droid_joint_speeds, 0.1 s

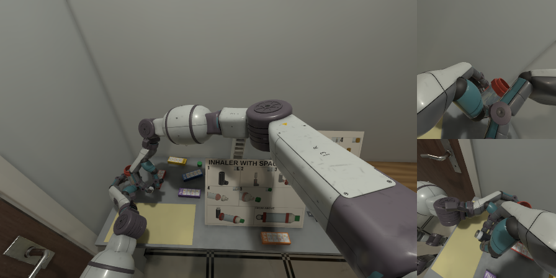R joints 93 1 -104 70 116 -69 -19, 544 225 137, -45 -37 -81, -6 92 -39, 20, tips 21 34 154, 34 75 154, 9 75 154. L joints -2 17 -6 113 131 46 -37, 620 344 91, 94 -14 -30, -16 -99 -4, 40, tips 22 -25 153, 34 -86 154, 9 -86 155. Torso joints 550. Base. Camera 138 -4 737, 76 -3 -65, -5 -100 0

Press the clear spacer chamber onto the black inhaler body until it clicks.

[0.08, -0.14, 0.07, -0.31, 0.28, -0.26, -0.27, 0.95, 0.000, 0.000, 0.000, 0.000, 0.000, 0.000, 0.000, 0.000, 0.000, 0.04, 0.10, -0.21, 0.14, 0.04, 0.29, -0.53, 0.79, 0.000, 0.000, 0.000, 0.000, 0.000, 0.000, 0.000, 0.000, 0.000, 0.002, 0.000, 0.000, 0.00]
